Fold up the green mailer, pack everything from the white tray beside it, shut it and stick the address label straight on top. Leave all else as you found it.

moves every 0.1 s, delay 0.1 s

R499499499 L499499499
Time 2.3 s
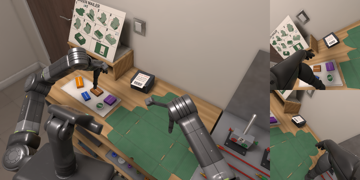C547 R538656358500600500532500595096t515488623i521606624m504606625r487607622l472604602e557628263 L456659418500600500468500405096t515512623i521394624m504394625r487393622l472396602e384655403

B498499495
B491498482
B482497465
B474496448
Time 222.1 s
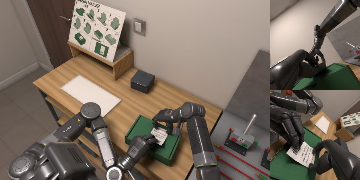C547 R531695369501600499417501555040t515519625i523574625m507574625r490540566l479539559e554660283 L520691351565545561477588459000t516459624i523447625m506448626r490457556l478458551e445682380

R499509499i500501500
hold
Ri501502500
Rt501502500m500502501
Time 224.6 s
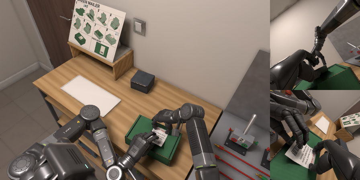C547 R531695369500600500417500555040t515519625i524575625m506574625r490540566l479539559e554662283 L521690351564545562477588459019t516471625i523437625m506437626r490460566l479460559e444686380

L499499500
L497498497
Rm500506502 L495498493e502509497
L493498489e502521494
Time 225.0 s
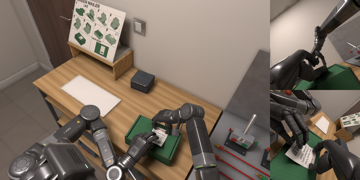C547 R531695369500600500417500555040t515520625i524575625m506574625r490540566l479539559e554661283 L520690351564545562477588459018t515470625i523437625m506437626r490460566l479460559e444686380

Rt501503499 L490497486t500498499e502531491
Ri499500500 L489495482e503534488
Rm500505502 L488494480t503497499e503536485
Rt498499500i499500500 L489493480e504535482
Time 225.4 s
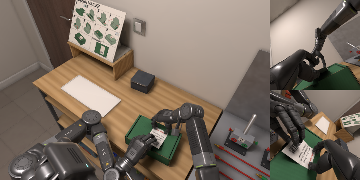C547 R530696369500600500417500555037t517523624i524575625m506574625r490540566l479539559e554662283 L518690348564545562477588459019t512472625i523437625m506437626r490460566l479460559e445696377

L490495484t501499500e503532483
R499500501500500500500t498498500i500499500 L499500501
Rt498497501 L499499501
Rt498496501
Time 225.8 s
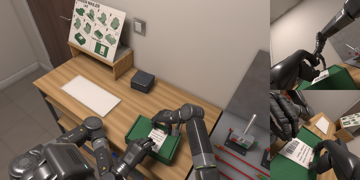C547 R531696369500600501417499555037t516523624i523575625m506575625r490540566l479539559e554662283 L516688343565545562477588460017t515469624i523437625m506437626r490460566l479460559e446702374

Rm500503501
R500501500t500499500m500502501
Rt500499500 L499499501t500501500i500499500m500499500
R500499500m501501501 L495497506498504502500t500507500i500493500m500494500e487504508
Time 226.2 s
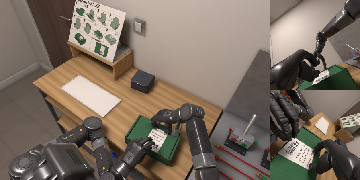C547 R530695369499600501417499555040t515520624i523574625m506576626r490540566l479539559e554662283 L516688344564545562477588459017t515469624i523437625m506437626r490460566l479460559e446702374

R498497500498499499500 L488494515496511504500t500512500i500488500m500488500e466509519
R497496501m500499500 L481493524494516506500t500516500i500484500m500484500e447509529
R497500502500500500500m500498499 L497498501500501499500t500517500i500483500m500483500 B500500500
Rm499497498 Li500489500
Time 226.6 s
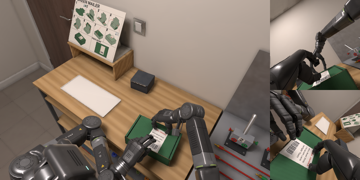C547 R530694369500600500416500555041t515519624i523574625m507577627r490540566l479539559e554661284 L516686344566546559475588459045t515483624i523423625m506423626r490460566l479460559e444702375

R500502501 L498499502500500500500
hold
L499500501
L499499500
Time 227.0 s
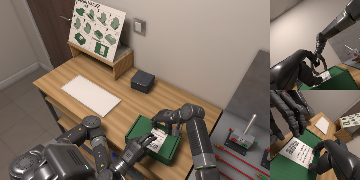C547 R531695369499600501417499555040t515519624i523574625m506574625r490540566l479539559e554662283 L515686344566546559475588460062t515492624i523415625m506414626r490460566l479460559e444702375

Le502493502
Le502488503
Le502486504
hold
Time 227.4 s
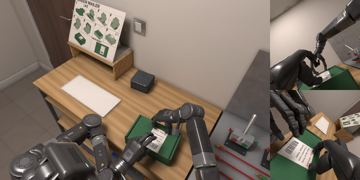C547 R531695370499600501417499555040t515519624i523574625m506574625r490540566l479539559e554662283 L516686344566546559475588460062t515492624i523415625m506414626r490460566l479460559e444700376

hold
hold
hold
R499498500 L499498499e498505499
R498491499501500499500e497511505 L498491498e491526489
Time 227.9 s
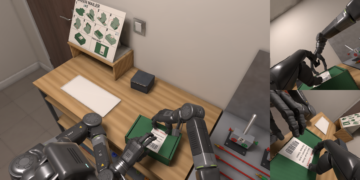C547 R531695369499600501417499555040t515519624i523574625m506574625r490540566l479539559e555662283 L515686344566546559475588460062t515492624i523415625m506414626r490460566l479460559e445698376

R497480498e492516508 L498481497501500499500e482544474
R497472498e485513511 L497472498e475551460
R498499499e500493499 L499498502
Re503471491
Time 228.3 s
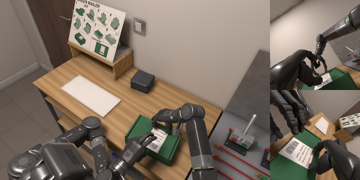C547 R531695369498600501417498555040t515519624i523574625m506574625r490540566l479539559e553671286 L515684343566546559475588460062t515492624i523415625m506414626r490460566l479461559e444702374

Rt500501500
hold
hold
B499500500
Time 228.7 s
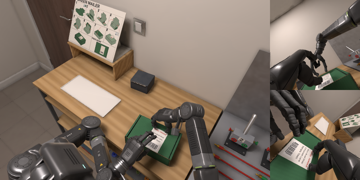C547 R530693369500600501417499555040t515519624i523574625m506574625r490540566l479539559e554664283 L515683344566545560475588460062t515492624i523415625m506414626r490460566l479461559e444701374

B489500500
R499499499 B474499500
B461499500
B459498500
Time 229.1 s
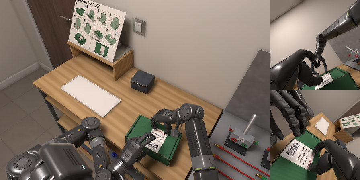C547 R528694367500600501417499555040t515519624i523574625m506574625r490540566l479539559e551663279 L513683341566546559475588460062t515492624i523415625m506414626r490460566l479461559e441701370

B467499499
B484499500
hold
hold
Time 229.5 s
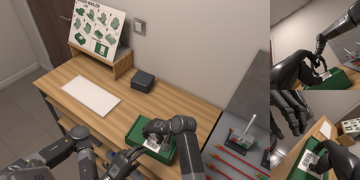C547 R519692353501600502417499556040t515519624i523574625m506574625r490540566l479539559e543663269 L504682328567545560476589461062t515492624i523415625m506414626r490460566l479461559e433701360

hold
hold
hold
hold
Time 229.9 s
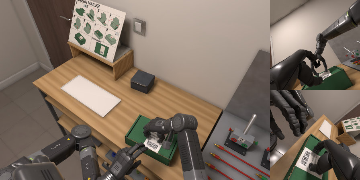C547 R520693356500600502417499555040t515519624i523574625m506574625r490540566l479539559e544663270 L505683330566545560475588460062t515492624i523415625m506414626r490460566l479461559e433701360

hold
hold
hold
hold
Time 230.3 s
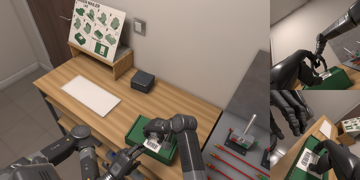C547 R520693355500600502417499555040t515519624i523574625m506574625r490540566l479539559e544663269 L505683330566545560475588460062t515492624i523415625m506414626r490460566l479461559e433701360

R506501504499501500500
R512504508498502499500
R511507508
R504507504499501500500
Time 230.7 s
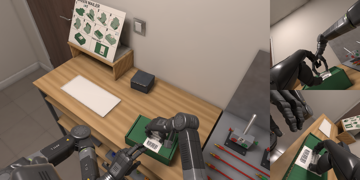C547 R523694357501600500418500557040t515519624i523574625m506574625r490540566l479539559e543664271 L505682330566545560475588460062t515492624i523415625m506414626r490460566l479461559e433701360

R500506500
R498504499500500500500
R498502499
R499502499
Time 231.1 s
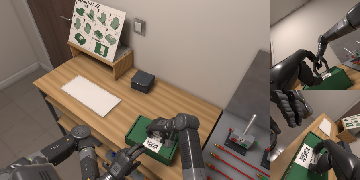C547 R524696358500600500418500557040t515519624i523574625m506574625r490540566l479539559e542665272 L505682330566545560475588460062t515492624i523415625m506414626r490460566l479461559e433701360

hold
Ri501500500m501500501
hold
R500502500
R500502501
R501502502499499500500t499501500m500501501
R503501503499498499500
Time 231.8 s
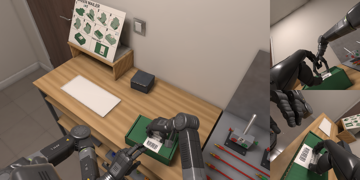C547 R524696358500600500418500557039t515519624i524574625m507573625r490540566l479539559e542665272 L505683330566545560475588460062t515492624i523415625m506414626r490460566l479461559e433701360

R504501504499498499500
R504501505500498499500
R503501504m499502501
R502501503500499500500t500499500
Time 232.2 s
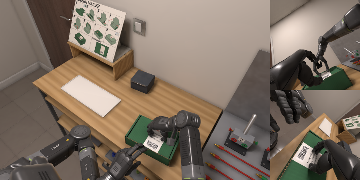C547 R525696360501600500416500555039t515520624i524574625m507573625r490540566l479539559e540664275 L505683330566545560475588460062t515492624i523415625m506414626r490460566l479461559e433701360

hold
hold
hold
R499503500499501499500m500502502
R498505501499502499500m500503502
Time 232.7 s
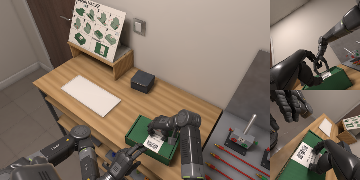C547 R526696360500600500416500554039t515519624i524574625m506573625r490540566l479539559e539664276 L505683330566545560475588460062t515492624i523415625m506414626r490460566l479461559e433701360

R498506501
hold
R500501500m500505502
R501495502i499500500m500506502
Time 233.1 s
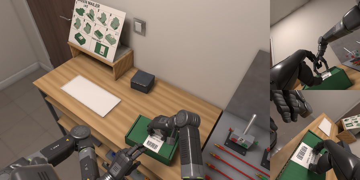C547 R525696360500600500417500555039t514519624i524574625m506572625r490540566l479539559e539665276 L505682330566545560475588460062t515492624i523415625m506414626r490460566l479461559e433701360

R506493512
R510495520
R507502517m500499499
R503508508m500497499
